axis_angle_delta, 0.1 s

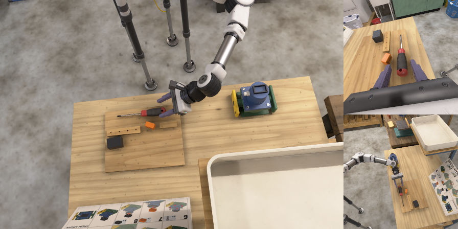R 694 -213 64, -24 -77 -59, -96 29 1, 52. Base. Camera 1072 -254 995, -34 6 -94, 43 90 -9

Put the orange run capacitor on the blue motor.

position: 0.3 -0.7 0.9; rotation: 0.07 -0.02 1.00 7.9
